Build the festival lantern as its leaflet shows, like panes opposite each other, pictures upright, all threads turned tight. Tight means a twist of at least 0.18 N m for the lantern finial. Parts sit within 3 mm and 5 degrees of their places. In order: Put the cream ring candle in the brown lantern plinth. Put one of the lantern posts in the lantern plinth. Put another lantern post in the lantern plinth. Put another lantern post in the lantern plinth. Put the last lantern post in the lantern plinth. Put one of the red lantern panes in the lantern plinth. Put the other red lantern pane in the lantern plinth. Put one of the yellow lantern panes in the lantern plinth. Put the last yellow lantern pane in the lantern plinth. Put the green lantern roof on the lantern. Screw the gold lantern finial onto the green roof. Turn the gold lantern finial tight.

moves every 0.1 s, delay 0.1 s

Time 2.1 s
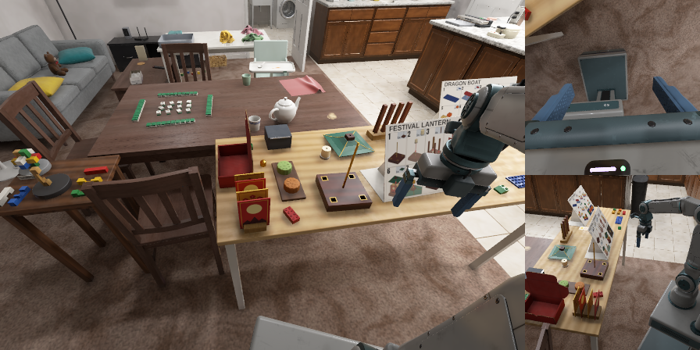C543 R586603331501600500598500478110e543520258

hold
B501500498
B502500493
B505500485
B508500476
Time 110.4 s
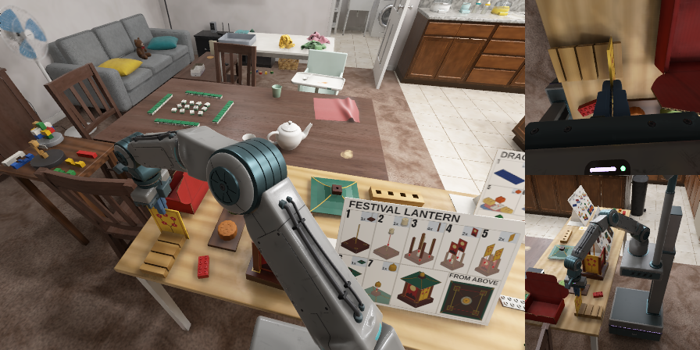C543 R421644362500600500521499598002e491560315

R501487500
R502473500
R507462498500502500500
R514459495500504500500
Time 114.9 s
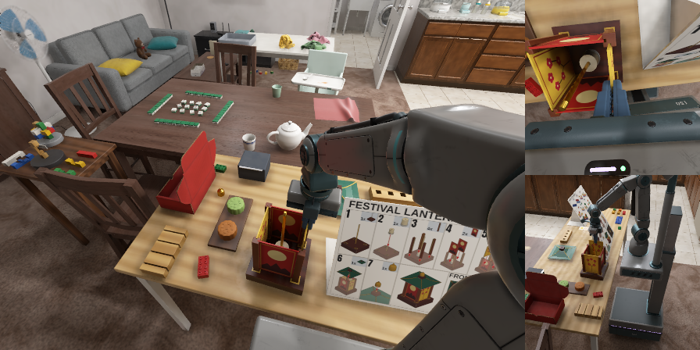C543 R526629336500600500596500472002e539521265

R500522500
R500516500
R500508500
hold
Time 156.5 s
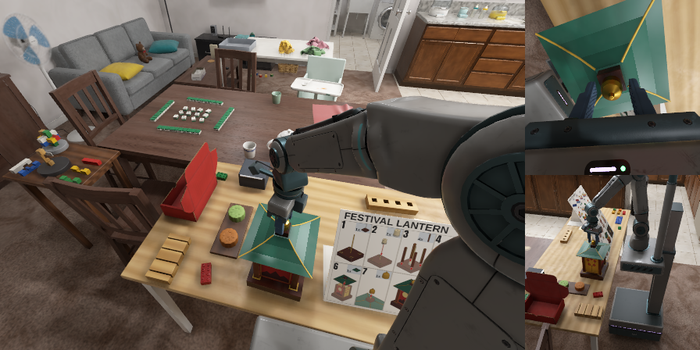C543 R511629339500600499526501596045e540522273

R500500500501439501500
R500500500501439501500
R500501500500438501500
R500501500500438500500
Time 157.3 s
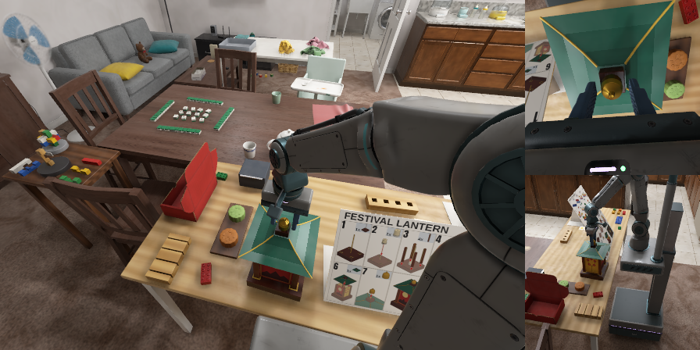C543 R511630340500600500401500510044e541522274

R500501500500481500460
R500500499500493500471
hold
R500500499500502500500
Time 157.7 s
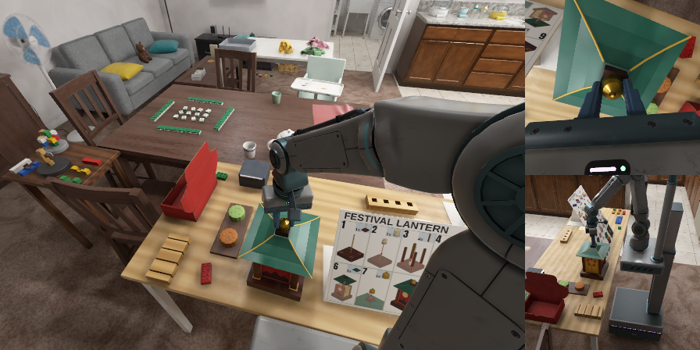C543 R511630340500600499401500485029e542522274

R500500499500512500500
R500500499500526500500
R500500499500542499500
R500500499500554499500
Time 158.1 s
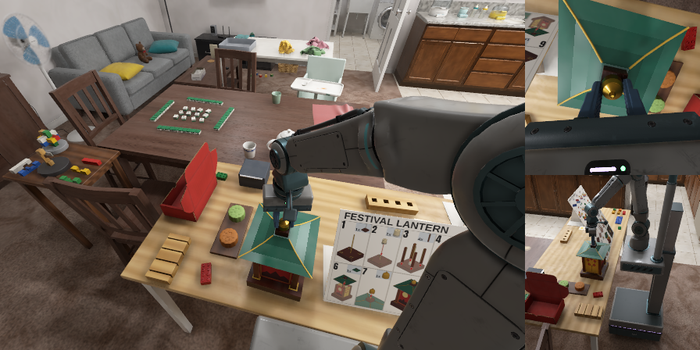C543 R511630340500600500400500510029e541522273

R500501499499561499500
R500501500499562499500
R499501500499562499500
R499501500499562499500
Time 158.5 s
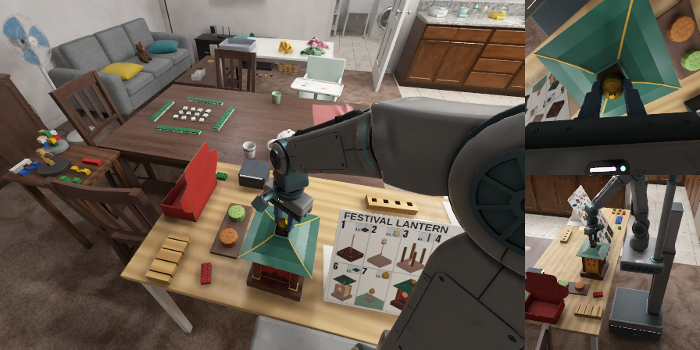C543 R512630340500600500442500581029e540522273

R499501500499562499500
R499501501499562500500
R499501501499562500500
R499501501499562500500
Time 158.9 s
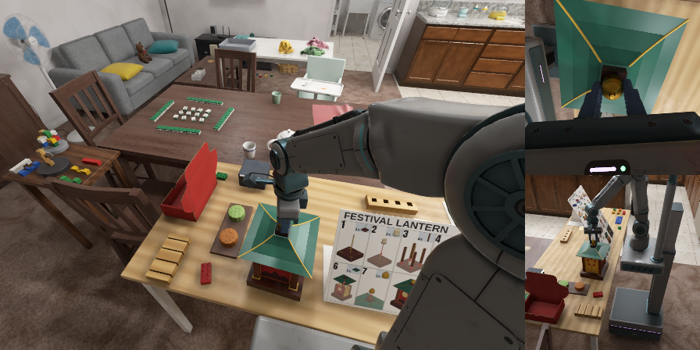C543 R512630339500600500526500597029e539522273

R499501502499562499500
R499501502500562499500
R499501502500562499500
R499501503500562499500
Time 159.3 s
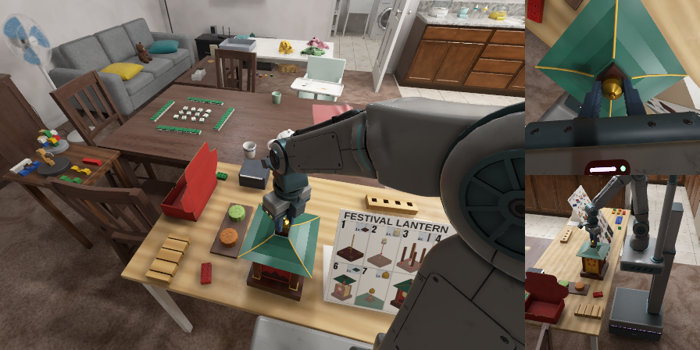C543 R512630339500600499591500542029e539522273

R500501503500562499500
R500501503501562499500
R500501503501562499500
R500501502500562499500
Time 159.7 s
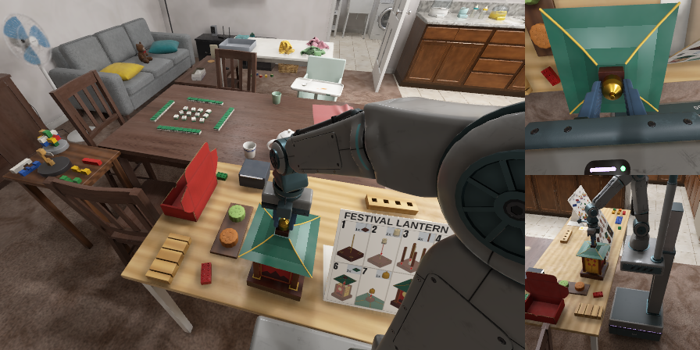C543 R511630339500600499590500456029e538522273

R501501502500562499500
R501501502499562499500
R501501502499562499500
R502501502499560499500
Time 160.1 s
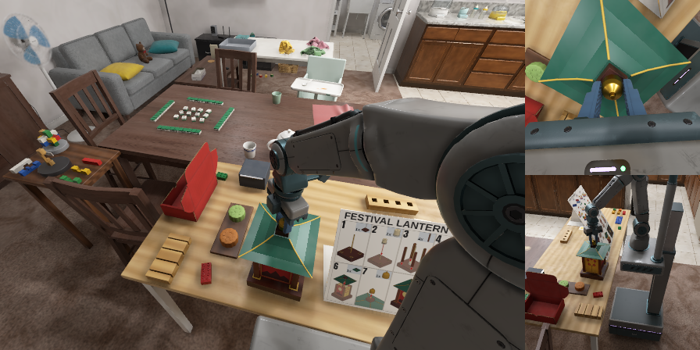C543 R511630339499600500524500403029e538522273

R502501501500550499500
R502501501500537499500
R502501501499520499500
R502501501499508499500
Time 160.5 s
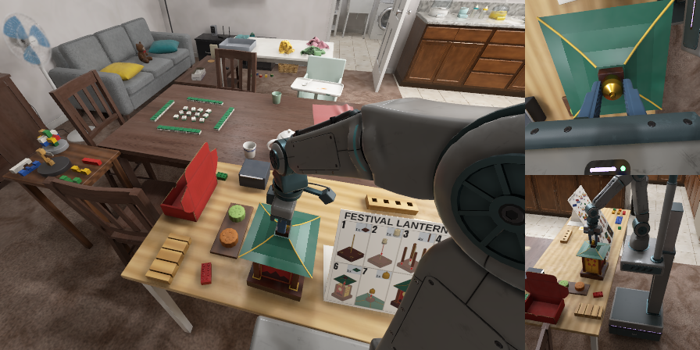C543 R511630339499600500461500408029e538522273

hold
hold
R502500501500500500516
hold
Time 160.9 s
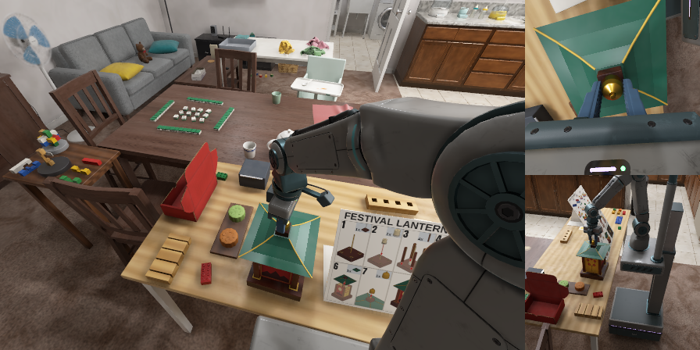C543 R511630340500600499459499409029e538522273

R501500500
hold
R500500500500498500500
R500500500500488500500
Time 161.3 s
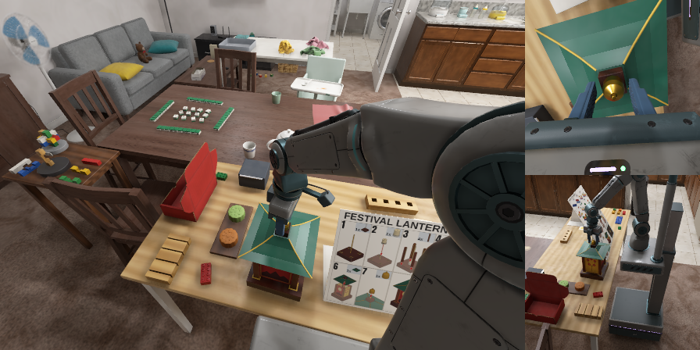C543 R511630339500600499459499409045e537522273

R500499500500475500500
R500498500500458501500
R500498500500446501500
R500498500501440501500
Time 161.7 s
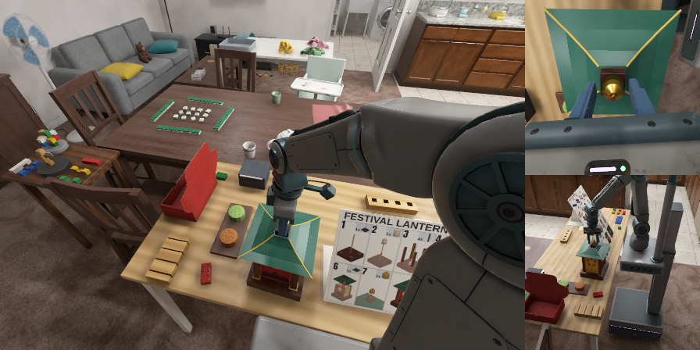C543 R511630340500600499502499400045e538522273

R500499500501439501500
R500499500500439501500
R501500500500439500500
R500500500500438501500
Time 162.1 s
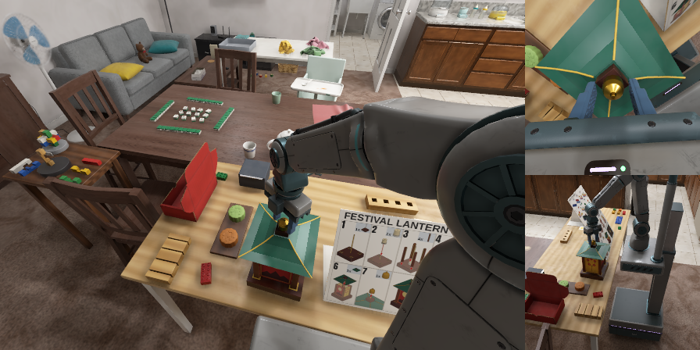C543 R511629340500600499578500437045e538522272

R500500500500438501500
R500500500501439501500
R500500500501439501500
R500500500500439501500
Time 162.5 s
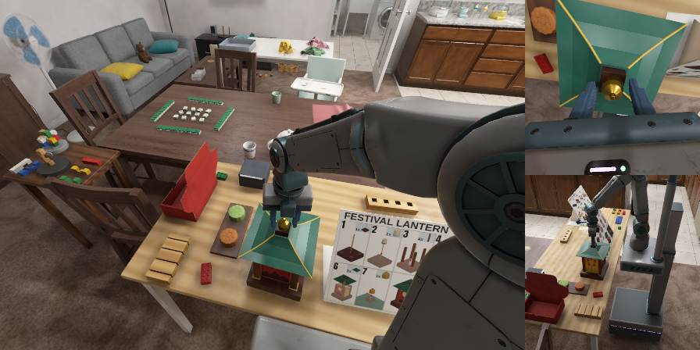C543 R511630339500600500598500520045e538522272

R500500500500439500500
R500500500501439500500
R500499500501439501500
R501500500500438501500
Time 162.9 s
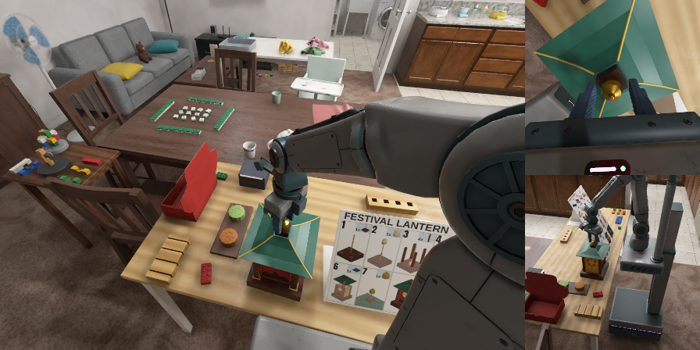C543 R511629339500600500547500588045e539522272

R501500500500438501500e505500502
R500500500501439501500
R501500500501439501500
R500501500501439500500
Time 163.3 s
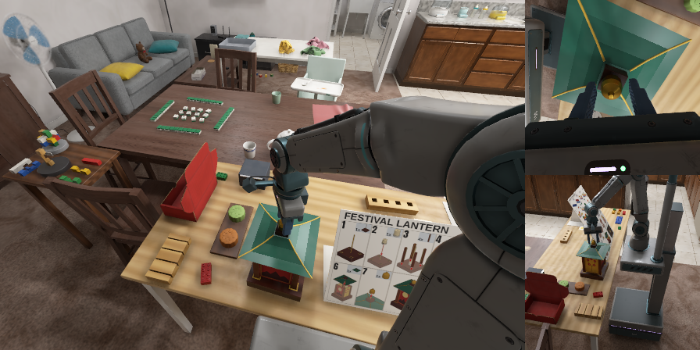C543 R511630340500600500462500592045e540522273

R500501500501439500500
R500501500500439501500
R500501500500440501500
R500501500500451501500
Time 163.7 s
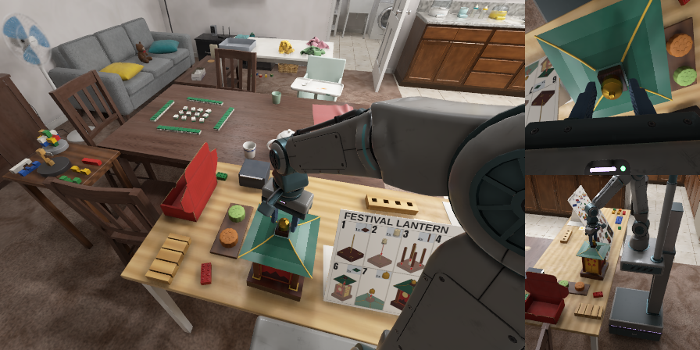C543 R511630340500600499404500530045e541522274

R500501499500464500460
R500501500500480500460
R500500500500493500471
hold
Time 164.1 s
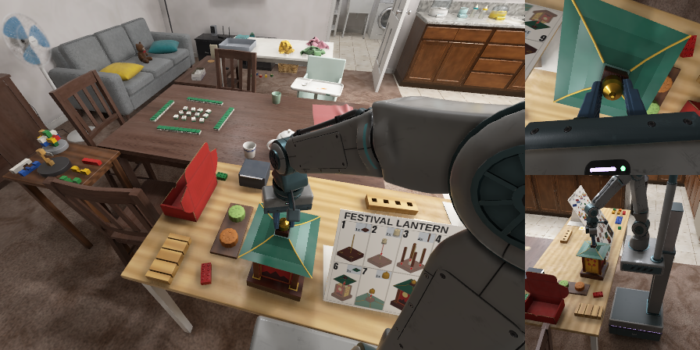C543 R511630340500600499401500485029e541522274

R500501500500503500500
R500501500500513500500
R500501500500525500500
R500501500500542500500
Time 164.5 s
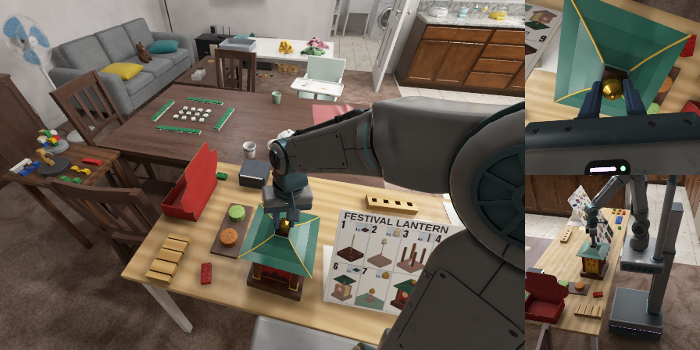C543 R511630340500600499400500497029e541522274

R500501500500555499500
R500501500500561499500
R500502500499562499500
R500502500499562499500
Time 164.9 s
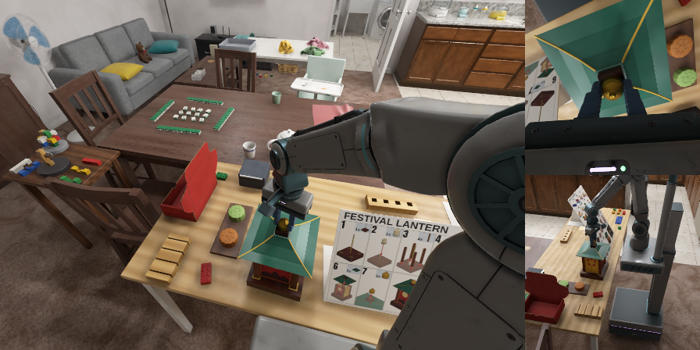C543 R511630340500600500425500567029e540522274

R500502501499562499500
R499502501500562499500
R499502501500562499500
R499502501499563499500
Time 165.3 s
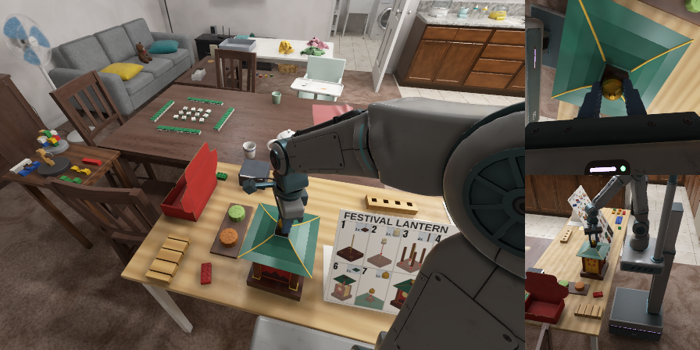C543 R511630340500600500493500600029e539522274

R499502501499563500500
R499502501499562500500
R499502502500562500500
R500502502500562499500
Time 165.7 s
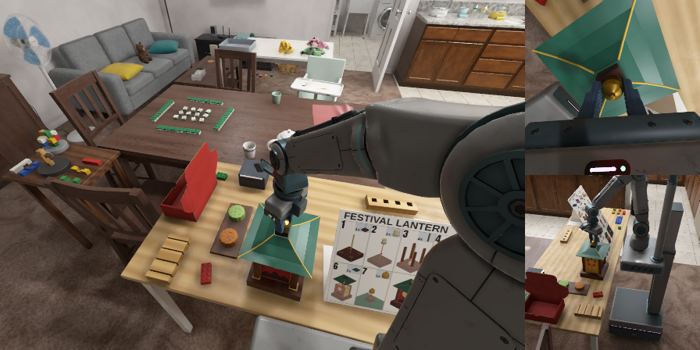C543 R511630339500600499579500561029e539522273

R500502502500562499500
R500502502500563499500
R500502502500563500500
R500502502500562500500
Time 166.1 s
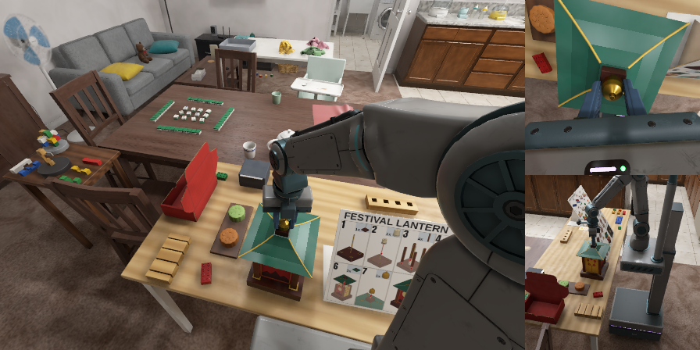C543 R511630339500600499597500477029e538522273

R500501502500562499500
R500501502500563499500
R500501501500563499500
R499501501500563500500
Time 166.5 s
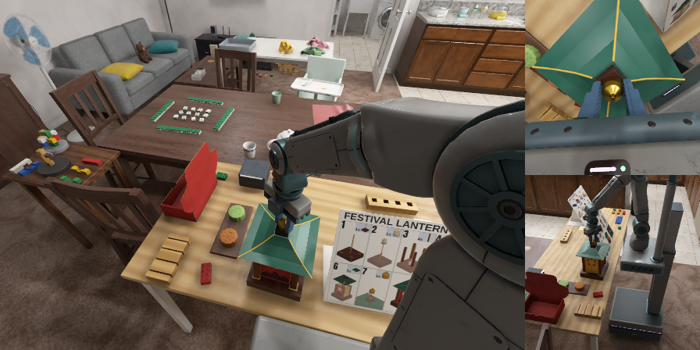C543 R511631339500600499545499411029e537522273

R499501501500561500500
R499501501500551500500
R499501501500538499500
R500500501500522499500
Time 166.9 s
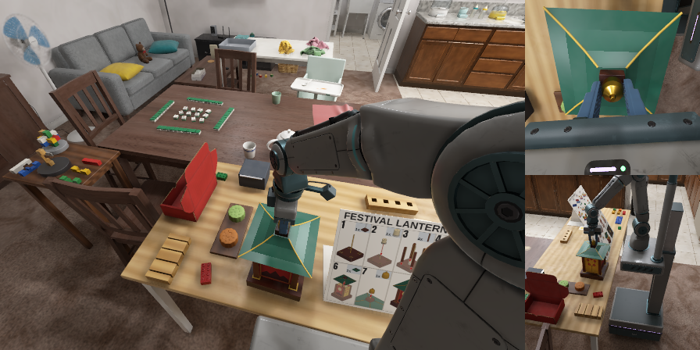C543 R511631339500600500471500404030e537522273

hold
hold
hold
R500500501500510500500
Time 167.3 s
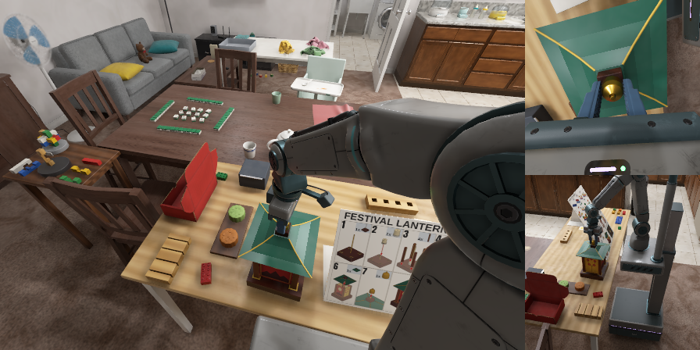C543 R511631339500600500459500409029e537522273

R500500501500520500500
R501500501500525500500
R501500501500524500500
R500500501500516500500
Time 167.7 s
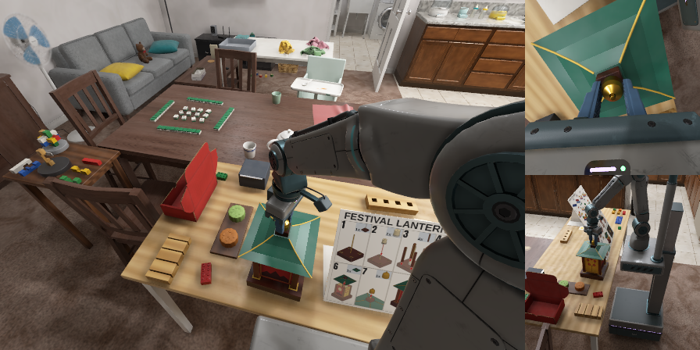C543 R511631339500600499438500422029e537522273

hold
hold
R500500501500502500516
hold
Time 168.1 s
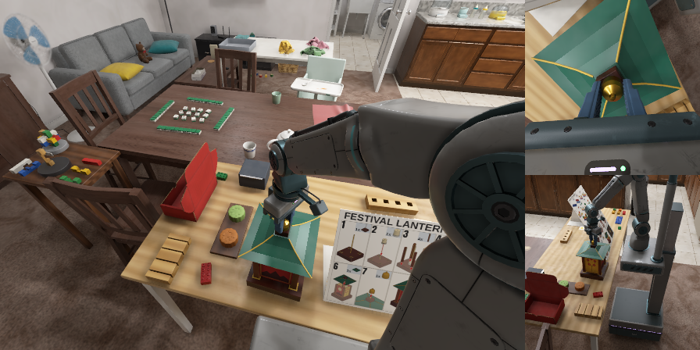C543 R511631339500600500431500428029e537522273

hold
hold
R501500500500498500500
R501499500500488500500
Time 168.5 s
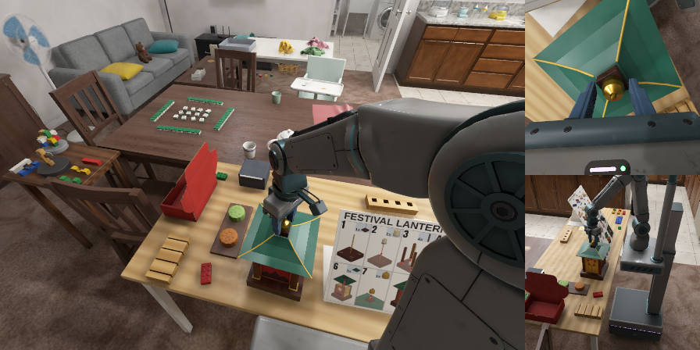C543 R511631340500600500430500429045e537522273

R500497500500475501500
R500497500500459501500
R500497500500447501500
R500499500500442501500
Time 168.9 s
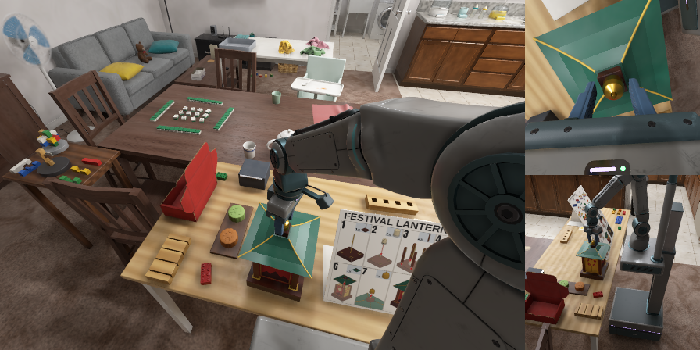C543 R511630340500600499467499406045e537522272

R500499500501441501500
R500500500501440501500
R500500500501440500500
R500500500500440500500
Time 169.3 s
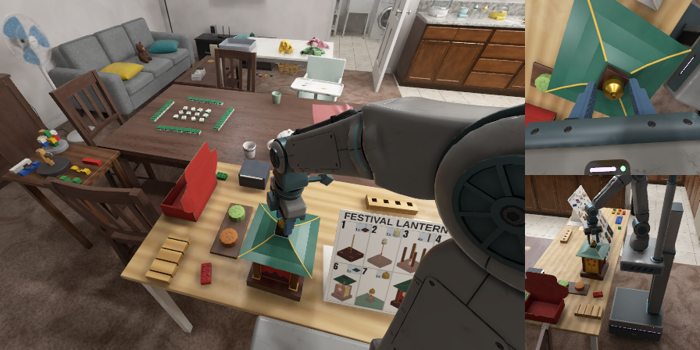C543 R511630340500600500549500413045e538522272

R500500500500441501500
R500500500500441501500
R500500500500440501500
R500501500500440500500
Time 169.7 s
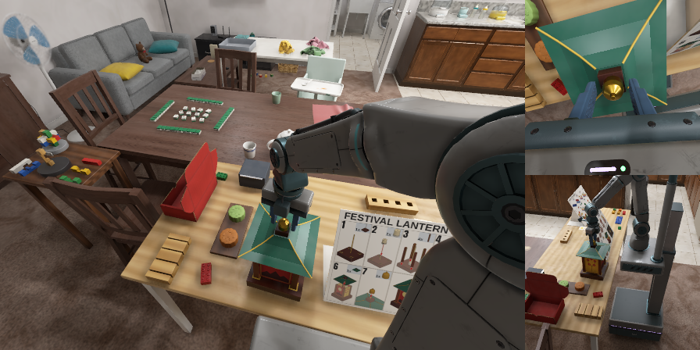C543 R511630340500600500598500480045e538522272

R500502500500442501500
R500502500500452501500
R501501500501465501460
R500501500501481500460
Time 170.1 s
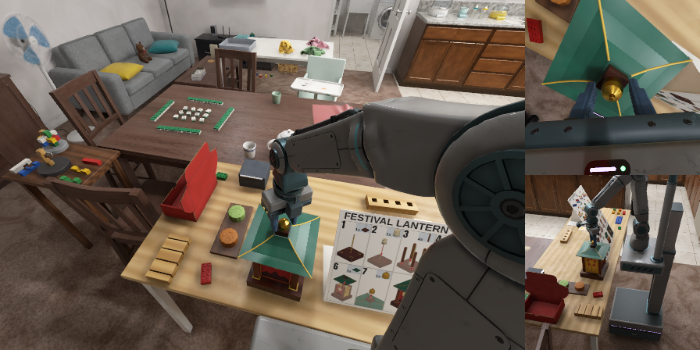C543 R511630340500600499585501552045e538522273

R500500499500493500460
R501500500500499500490
R501500500500502500490
R501501500500510500490
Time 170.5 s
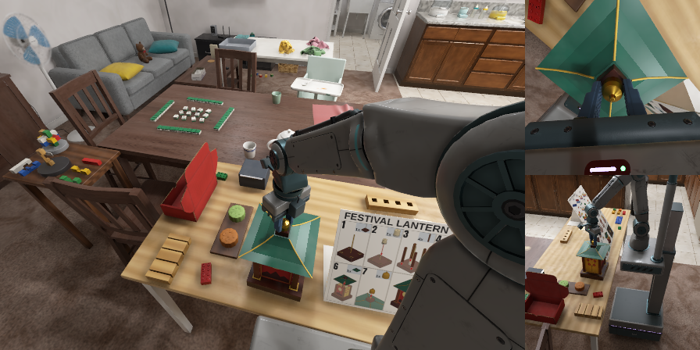C543 R511630339500600500579500561029e538522273

R501501500500519500500
R501501500500525500500
R500501501499524499500
R500501501499516500500
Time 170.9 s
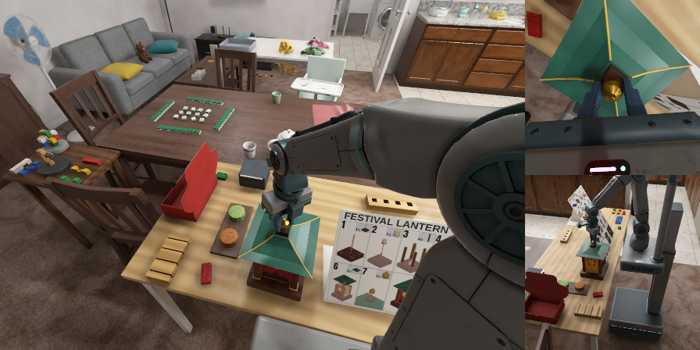C543 R511631339500600500592500539030e538522273

hold
hold
R501501500500510500500
R501501500500519500500
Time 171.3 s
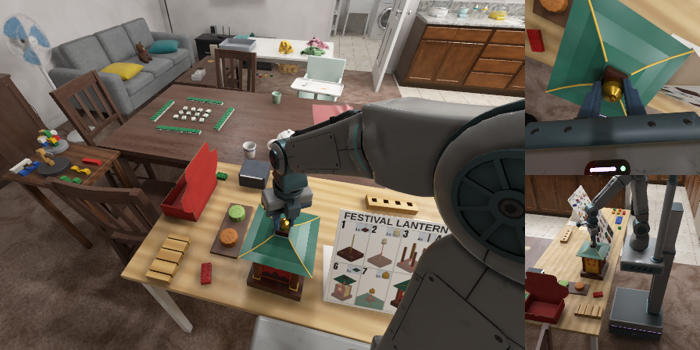C543 R511631340500600499596500529029e538522273

R501501500500524500500
R500500500500524499500
R500500500500516499500
hold
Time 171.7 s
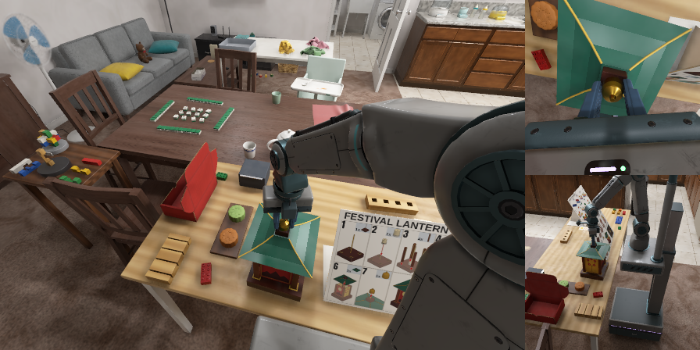C543 R511631340500600500600500498029e538522273

hold
R500500500500507500500
R500500500500515500500
R500500500500523500500
